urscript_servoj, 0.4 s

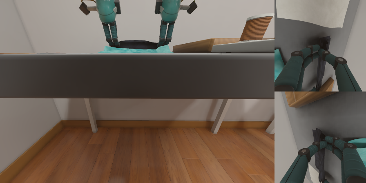R joints 139 64 -89 113 -114 77 84, 630 -104 49, 66 -1 -75, -75 0 -66, 0, tips 0 9 140, 12 20 145, -12 21 145. L joints 139 64 -89 114 -115 76 87, 625 96 46, 67 -1 -75, 75 0 67, 0, tips 0 2 145, 12 -9 147, -12 -8 147. Torso joints 241. Base. Head 0 23. Camera 176 0 1, 92 0 -39, 0 -100 0
servoj([2.4298, 1.1252, -1.5453, 1.9721, -1.9933, 1.3388, 1.4731]) # right
rq_move(255) # right
set_thumb([0.000, 0.009, 0.140]) # right
set_index([0.012, 0.020, 0.145]) # right
set_middle([-0.012, 0.021, 0.145]) # right
servoj([2.4305, 1.1150, -1.5514, 1.9954, -2.0141, 1.3324, 1.5100]) # left
rq_move(255) # left
set_thumb([0.000, 0.002, 0.145]) # left
set_index([0.012, -0.009, 0.147]) # left
set_middle([-0.012, -0.008, 0.147]) # left
set_torso([0.241])
set_base([0.000, 0.000, 0.0000])
set_head([0.0016, 0.4003])

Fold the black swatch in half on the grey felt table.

servoj([2.4297, 1.1297, -1.5454, 1.9791, -2.0027, 1.3389, 1.4776]) # right
rq_move(185) # right
set_thumb([0.000, -0.028, 0.145]) # right
set_index([0.012, 0.028, 0.146]) # right
set_middle([-0.012, 0.028, 0.146]) # right
servoj([2.4305, 1.1161, -1.5511, 2.0014, -2.0243, 1.3342, 1.5164]) # left
rq_move(183) # left
set_thumb([0.000, 0.029, 0.145]) # left
set_index([0.012, -0.028, 0.146]) # left
set_middle([-0.012, -0.028, 0.146]) # left
